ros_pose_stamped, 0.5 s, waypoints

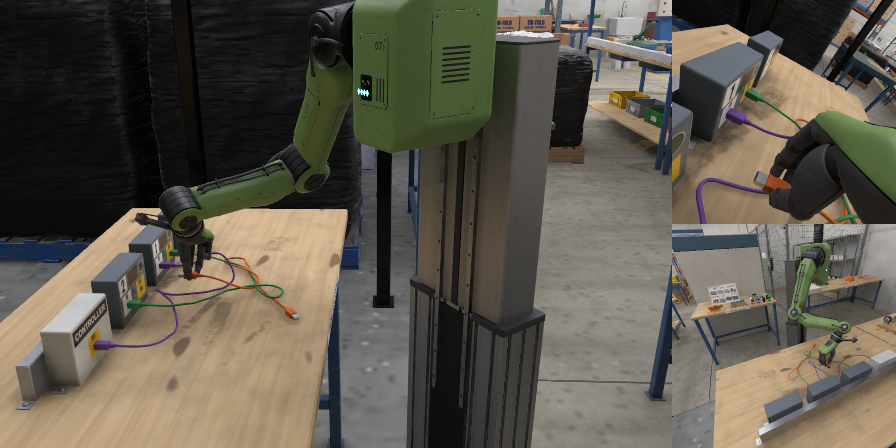R 294 -463 65, 6 -11 -99, -66 -75 4, 10, tips 15 33 124, 25 57 126, 7 59 125, -10 43 55. Base. Camera 700 799 645, -50 -80 -35, -84 54 -2
pose: {position: {x: 0.2940, y: -0.4629, z: 0.0649}, orientation: {x: 0.935, y: -0.348, z: 0.048, w: 0.039}}
gripper: {position: 0.0101}
thumb: {thumb_x: 0.0150, thumb_y: 0.0327, thumb_z: 0.1241}
index: {index_x: 0.0250, index_y: 0.0571, index_z: 0.1255}
middle: {middle_x: 0.0066, middle_y: 0.0587, middle_z: 0.1247}
ring: {ring_x: -0.0100, ring_y: 0.0432, ring_z: 0.0555}
base: {forward: 0.0000, left: 0.0000, turn_left: 0.000}

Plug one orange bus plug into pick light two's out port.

pose: {position: {x: 0.2935, y: -0.4623, z: 0.0646}, orientation: {x: 0.935, y: -0.348, z: 0.048, w: 0.039}}
gripper: {position: 0.0000}
thumb: {thumb_x: 0.0195, thumb_y: 0.0598, thumb_z: 0.1130}
index: {index_x: 0.0212, index_y: 0.0424, index_z: 0.1194}
middle: {middle_x: 0.0055, middle_y: 0.0467, middle_z: 0.1187}
ring: {ring_x: -0.0099, ring_y: 0.0433, ring_z: 0.0554}
base: {forward: 0.0001, left: 0.0000, turn_left: 0.077}
